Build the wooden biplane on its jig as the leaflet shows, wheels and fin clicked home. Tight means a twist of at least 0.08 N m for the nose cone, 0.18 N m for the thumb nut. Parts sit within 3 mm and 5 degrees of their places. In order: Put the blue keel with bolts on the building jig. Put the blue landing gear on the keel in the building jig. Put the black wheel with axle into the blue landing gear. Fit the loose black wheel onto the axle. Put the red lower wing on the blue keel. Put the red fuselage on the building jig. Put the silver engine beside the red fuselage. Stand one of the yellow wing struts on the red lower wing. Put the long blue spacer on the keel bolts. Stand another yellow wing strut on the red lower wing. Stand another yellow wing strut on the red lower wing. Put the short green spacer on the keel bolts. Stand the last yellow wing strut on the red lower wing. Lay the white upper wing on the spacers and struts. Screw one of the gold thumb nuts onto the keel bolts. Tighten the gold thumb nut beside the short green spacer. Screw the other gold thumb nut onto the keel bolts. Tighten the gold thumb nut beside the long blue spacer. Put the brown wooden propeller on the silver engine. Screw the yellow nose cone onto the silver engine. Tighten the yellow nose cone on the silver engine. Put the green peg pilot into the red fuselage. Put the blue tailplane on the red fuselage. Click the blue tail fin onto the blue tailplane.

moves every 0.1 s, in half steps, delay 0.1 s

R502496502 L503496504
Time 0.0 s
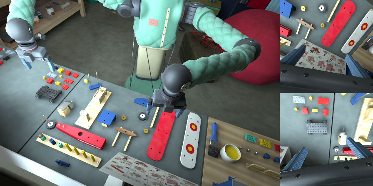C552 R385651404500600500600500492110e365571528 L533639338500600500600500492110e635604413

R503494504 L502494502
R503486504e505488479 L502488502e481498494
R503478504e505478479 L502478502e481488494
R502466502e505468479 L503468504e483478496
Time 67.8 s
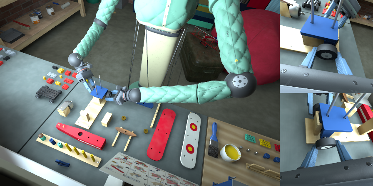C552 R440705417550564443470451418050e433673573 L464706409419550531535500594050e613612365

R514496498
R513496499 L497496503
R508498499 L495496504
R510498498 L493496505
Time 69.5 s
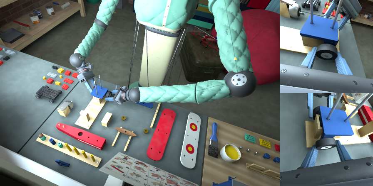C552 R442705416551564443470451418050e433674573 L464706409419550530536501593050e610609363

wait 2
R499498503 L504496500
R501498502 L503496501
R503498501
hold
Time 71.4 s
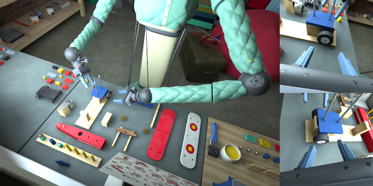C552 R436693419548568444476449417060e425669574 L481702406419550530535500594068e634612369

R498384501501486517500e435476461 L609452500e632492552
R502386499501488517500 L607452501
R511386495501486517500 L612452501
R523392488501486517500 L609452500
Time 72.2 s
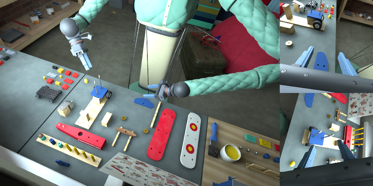C552 R444652413539580455507448415060e401660551 L526683405419550530535500594068e684600392

R595496439503484516500 L608452499e590440572
R592498440502484514500 L603454501
R592498440502484514500 L590462500
R591498438502484514500 L569470503
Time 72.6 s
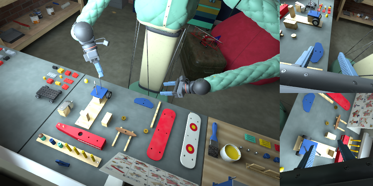C552 R463651400534585460523452416060e403664525 L549674404419550530535501594068e704588407

R589498439503486512500 L536480502
R589500439503486512500
R591500438503484512500 L499498503
R593498438504482514500
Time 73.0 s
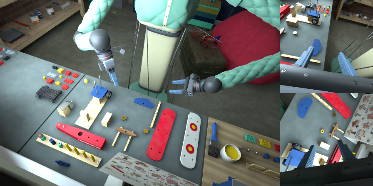C552 R482651387530589466536456418060e412666500 L558670403419550530535500594068e710582414

R590496441504484514500
R592496440503484512500
R592496440503484512500
R594498440503484512500
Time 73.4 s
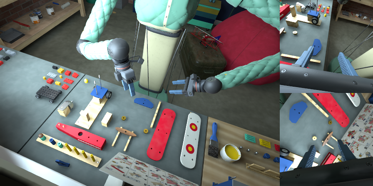C552 R501651373525593472550463421060e423664477 L559670403419550530535500594068e710582415

R594496440503484512500
R590498441505484511500
R589498439505484511500
R590500441505482511500e571458408
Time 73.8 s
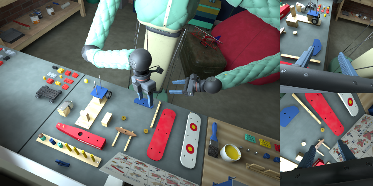C552 R521652360519595478561470427060e437659456 L559670403419550530535500594068e710582414

R592506440506480513500e572452410
R584520444507478512500e570454419
R571548454507478512500
R549576468507480510500
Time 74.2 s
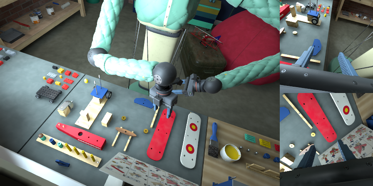C552 R539654347513598485573480435060e451651439 L559670403419550530535500594068e710582414

R526600484507480510500
R507608497506482508500
R495614504506482508500
R496612506506484508500e513508505
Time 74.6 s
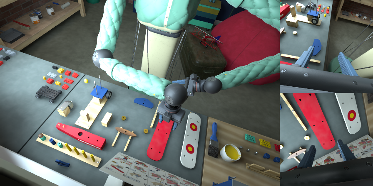C552 R546673342507599492583489445060e458650436 L559670403419550530535500594068e710582414

R496612506506484508500e516504502
R498610505508484508500e522506499
R497594503507484506500e525506498
R497572503504488505500e524504496
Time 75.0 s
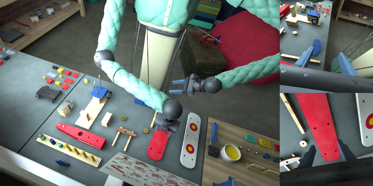C552 R546694343503600497589496454060e460652438 L559670403419550530535500594068e710582414

R497536503501494502500
hold
R499496503500500500500
hold
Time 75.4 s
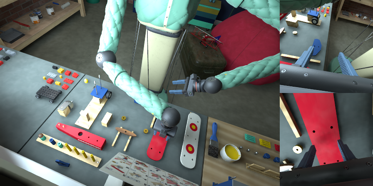C552 R546707343500600500592500460060e461653438 L559670403419550530535500594068e710582414

hold
hold
R496496502
L497498503
hold
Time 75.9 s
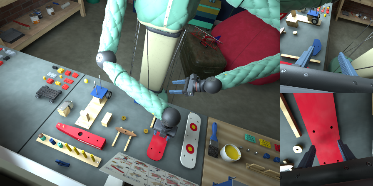C552 R546707343500600500592500460060e462653438 L559670403419550530535500594068e710582414

L497496503
hold
hold
R499496503500500500540
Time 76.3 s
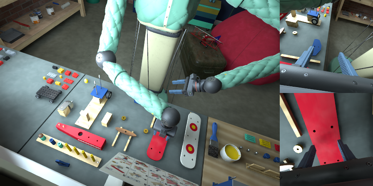C552 R545707343500600500592500460060e461653438 L558670404419550530535500594068e710582414

R499496503500500500540
R499496503500500500537
hold
hold
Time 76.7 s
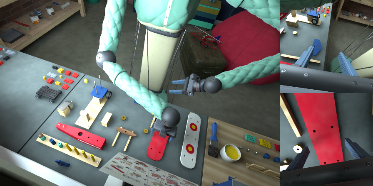C552 R545707343500600500592500460103e462653438 L558670403419550530535500594068e710582414

hold
R499506503
R499520503
R499530503
R500526500
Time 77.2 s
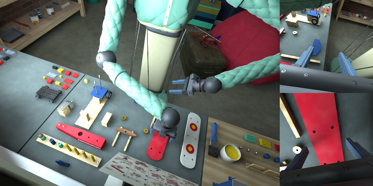C552 R545708343500600501592500460103e462654438 L558670404419550530535500594068e710582414

R499516503
hold
hold
hold
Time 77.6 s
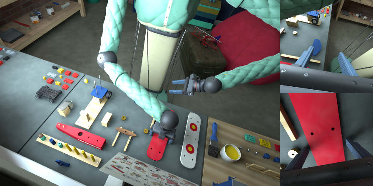C552 R545713343500600501592501460103e463655439 L558670403419550530535500594068e710582414

hold
R499498503500500500460
R501498502500500500460
R501498502499500498460
R499496503497500499460
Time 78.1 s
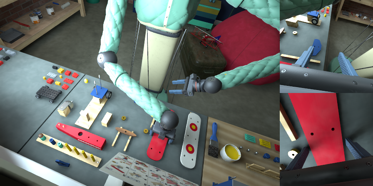C552 R546713343500600501592500460091e463655439 L558670403419550530535500594068e710582414

R497496503498500501460
R498496501500500500490 L497498503
R500480500500500500490 L506486499
R499450503500500500490 L524466494
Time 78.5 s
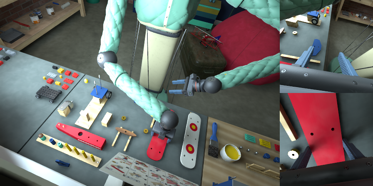C552 R545713343500600500592500460084e463655439 L558670404419550530535500594068e710582414

R499418503e492476477 L541446489
R499394503 L552430484
R499382503500492500500 L552428484
R499384503500480500500 L544440485
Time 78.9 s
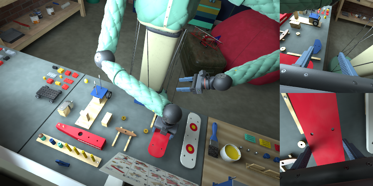C552 R545697343500600500592500460084e460652437 L567659400419550530535500594068e716574421

R498386501500468500500 L528460490
R498388501502464499500e489446455 L509480496
R491384504500462500500e477438453
R480388513500462500500e449416448 L499498503
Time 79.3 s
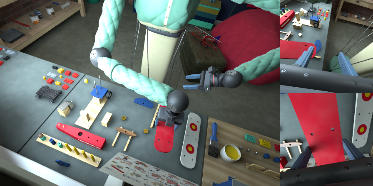C552 R545677343500600500598500478084e456644430 L572652398419550530535500594068e720567427

R466406526500462500500e422400451
R454426535502462499500e406392460
R441456545502462499500e410418485
R428476551502462499500e415452511
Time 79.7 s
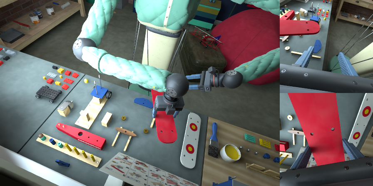C552 R538657348500600499600500508084e440626423 L572652398419550530535500594068e720567427

R419488559503462501500
R412494564503464501500
R407496567500464500500
R405498568500464500500
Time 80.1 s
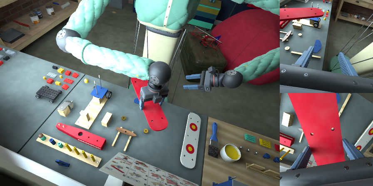C552 R522655360500600500594500535084e421619428 L572652398419550530535500594068e720567427

R408500569502464499500
R408498569503464501500
R405498568503462501500e414474564 L499498503
R405498568501462502500e416470567
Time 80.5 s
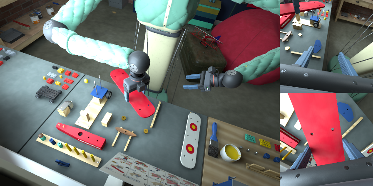C552 R503655373500600500582500557084e402617442 L572652398419550530535500594068e720567427

R403498568500464500500e419472575
R408498569500464500500e425476578
R406498569502464499500e427470582
R410498568503464501500
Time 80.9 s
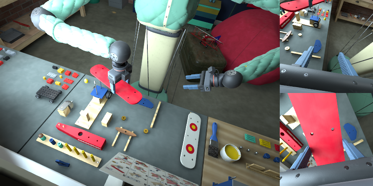C552 R484655387500600499564501577084e384611458 L572652398419550530535500594068e720567427

R413500562501464502500
R425506554500466500500
R439514544500472500500
R447524538501478502500
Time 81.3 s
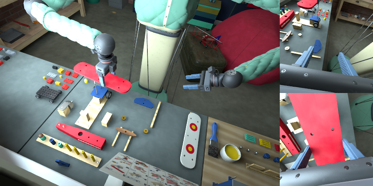C552 R468657399500600500543500590084e371605476 L572652398419550530535500594068e720567427

R463522529501486502500
R483512516
hold
R499498503
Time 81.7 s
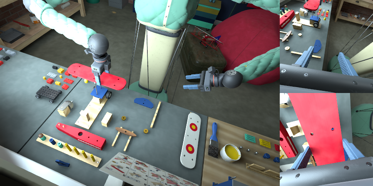C552 R462660403500600500535500594084e366603485 L572652398419550530535500594068e720567427

hold
hold
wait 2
L497496503
hold
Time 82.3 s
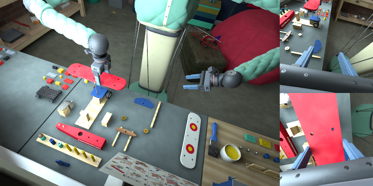C552 R462660403500600500535500594084e366603485 L572652398419550530535500594068e720567427

R499498503
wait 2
R499502503
R499508503
R499510503
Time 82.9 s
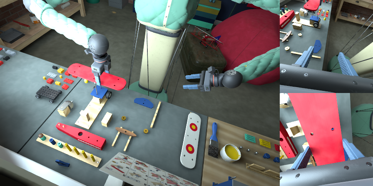C552 R462661403500600500535500594084e366603485 L572652398419550530535500594068e720567427

R499508503
R499506503
R499506503
R499504503
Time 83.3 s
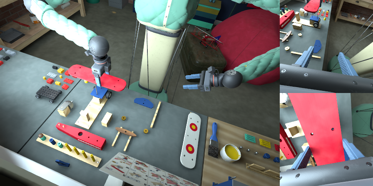C552 R462663403499600500535500594084e367604486 L572652398419550530535500594068e720567427

hold
hold
hold
R499518503
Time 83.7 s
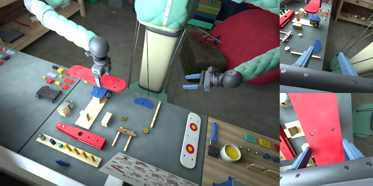C552 R462664403499600500535500594084e367605486 L572652398419550530535500594068e720567427

R499542503
R499558503
R497558503e510520498
R499558503
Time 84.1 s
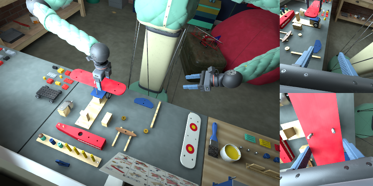C552 R462673403500600500535500594084e368608487 L572652398419550530535500594068e720567427

R499556503
R499556503
R497556503
R499546503
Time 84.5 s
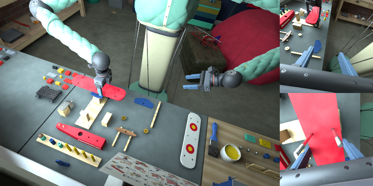C552 R462685403500600500535500594084e369612487 L572652398419550530535500594068e720567427

R499536503
R499524503
R499516503
hold
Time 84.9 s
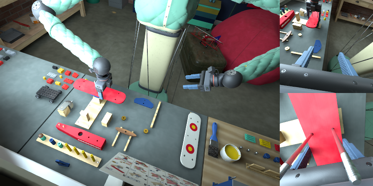C552 R462693403500600500535500594084e371615488 L572652398419550530535500594068e720567427

R499500503
hold
hold
R499500503500500500517
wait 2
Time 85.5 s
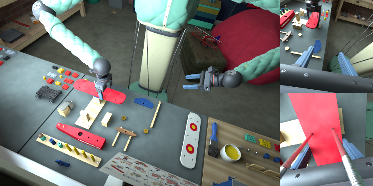C552 R462693403499600500535500594084e371616488 L572652398419550530535500594068e720567427

hold
R502484495499500498500
R505462482
R512452458498500496500
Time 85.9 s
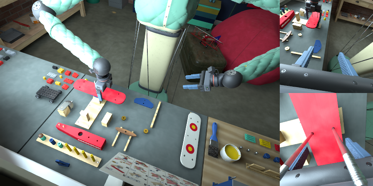C552 R462692402500600500535500594101e371616488 L572652398419550530535500594068e720567427

R518460427497500493500
R515472404496500491500e528498433 L501498502
R505480397498500490500e529496435
R491484395495500489500e529498442
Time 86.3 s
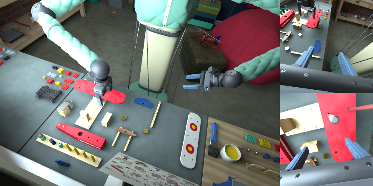C552 R465686389504600499535500594101e374615479 L572652398419550530535500594068e720567427

R480490395495500489500e527500451
R470494402495500489500
R460496404495500489500
R452506410494500487500
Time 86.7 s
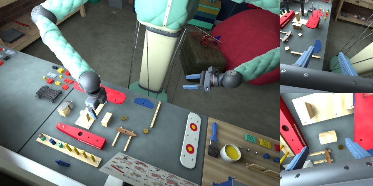C552 R461684365512599496535499594101e379614469 L572652398419550530535500594068e720567427

R443516414493500490500
R437526425493500490500
R429534433493500490500
R429536448496500491500e516508482
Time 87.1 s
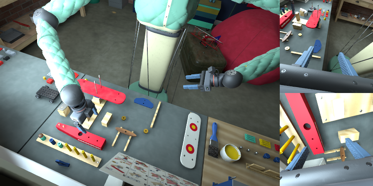C552 R449688348520598493534499594101e382615464 L572652398419550530535500594068e720567427

R438532464497500493500
R457520477
R480510494
hold
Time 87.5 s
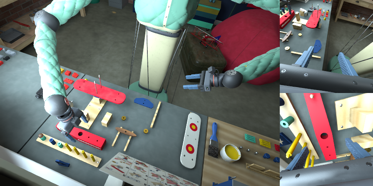C552 R439694340525597492534499594101e384616463 L572652398419550530535500594068e720567427

hold
R499498503
R499498503498500501467
hold
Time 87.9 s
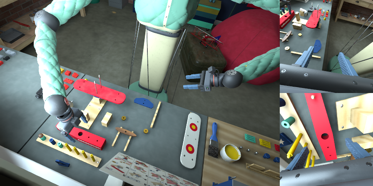C552 R438694340524597492534500594101e384616463 L572652398419550530535500594068e720567427

hold
hold
hold
hold
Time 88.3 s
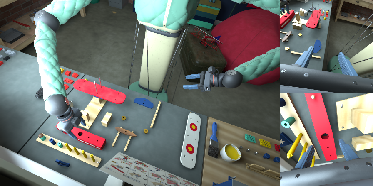C552 R438694340524597491534500594068e384616463 L572652398419550530535500594068e720567427

R499510503
R499532503
R499552503
R498560501
R499556503
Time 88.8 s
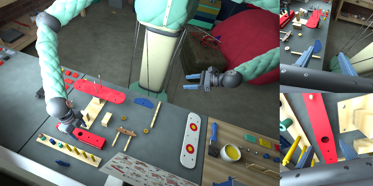C552 R439698340524597491534500594068e386619463 L572652398419550530535500594068e720567427

R499540503
R499522503
hold
R499500503
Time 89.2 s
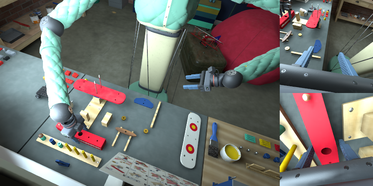C552 R438709340524597491534500594068e388623462 L572652398419550530535500594068e720567427

hold
hold
R499498503500500500460
R499498503500500500460
R499496503500500500460
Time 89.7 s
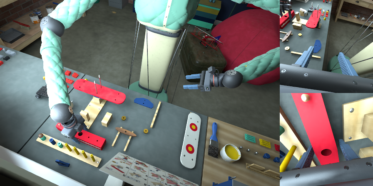C552 R438710340524597491534500594067e389623462 L572652398419550530535500594068e720567427

R499496503500500500460
R499496503500500500490
R499496503500500500490
R499480503500500500490
R500450504
R500426509500494500500e484470494
